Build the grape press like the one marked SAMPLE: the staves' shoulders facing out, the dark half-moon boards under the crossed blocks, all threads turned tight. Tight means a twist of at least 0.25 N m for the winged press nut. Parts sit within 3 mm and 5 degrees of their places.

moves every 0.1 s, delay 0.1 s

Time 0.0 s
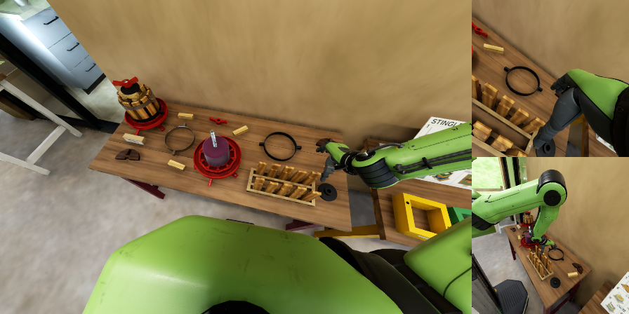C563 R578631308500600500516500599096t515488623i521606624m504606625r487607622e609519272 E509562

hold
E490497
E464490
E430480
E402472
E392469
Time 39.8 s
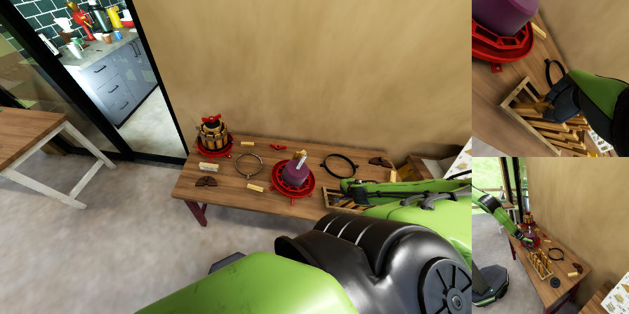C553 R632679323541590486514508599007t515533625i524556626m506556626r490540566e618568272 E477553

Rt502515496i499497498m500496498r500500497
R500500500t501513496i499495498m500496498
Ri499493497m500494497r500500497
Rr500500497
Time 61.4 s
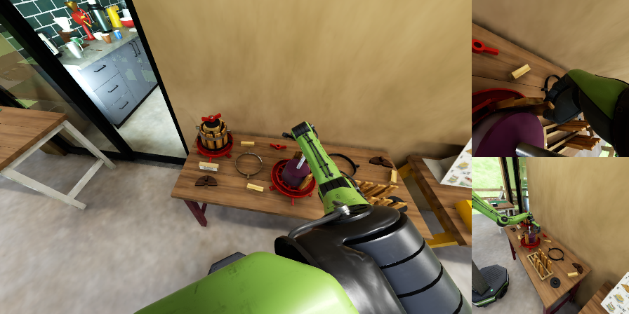C553 R595665372519594471572507569010t515535624i524560625m506560625r490543556e577614295 E477553

Rt500492500i500507500m500507500r500498504
Rr500497506
Rr500497507
Rr500499506
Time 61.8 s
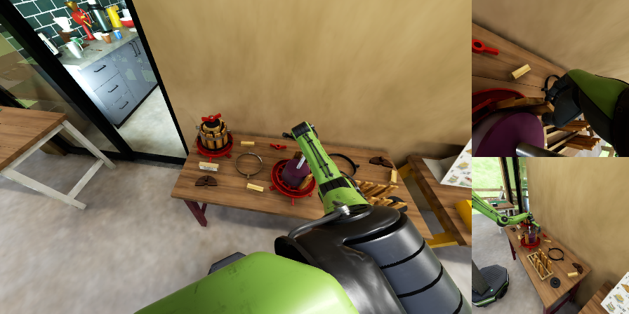C553 R595665372519594471572507569024t515527624i524567625m506567625r490540561e577614295 E477553

Rr500500504
Rm501501501
Rr500500501
Rr500500501
hold
R501499499
R506500493499501498500
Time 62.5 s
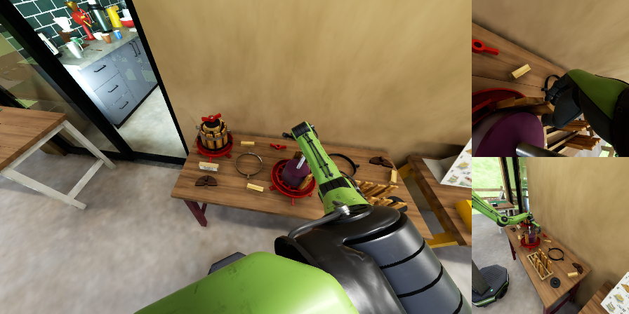C553 R595665372519594471572507569025t515527624i524567625m507568626r490540566e577614295 E477553

R513500487497503496500
R523498484498503495500
R530494485499503493500
R538492486502503491500
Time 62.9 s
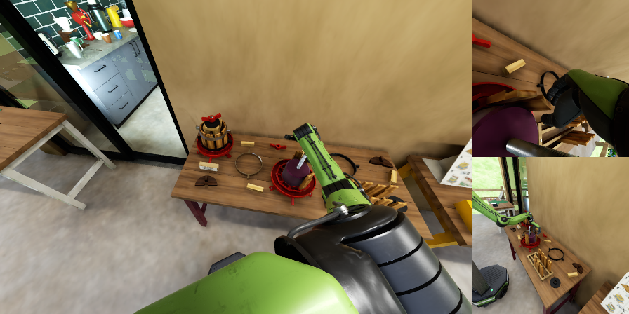C553 R601665367524592468574504567025t515527624i524567625m507568626r490540566e582613292 E477553

R544489487504503490500
R549488488506502489500
R550487490507501489500
R549486491508498489500
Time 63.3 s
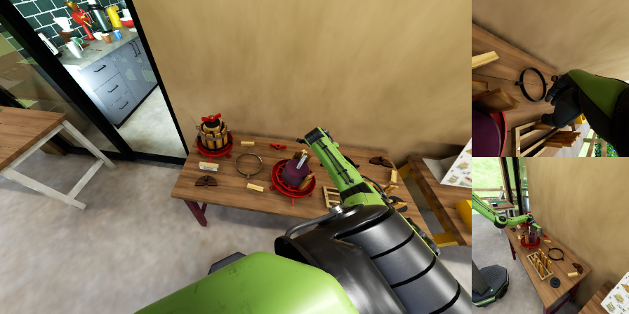C553 R620660362536589472576489564025t515527624i524567625m507568626r490540566e593607285 E477553

R549486491508496488500
R548488490508492488500
R547490489507489489500
R540493489505485492500
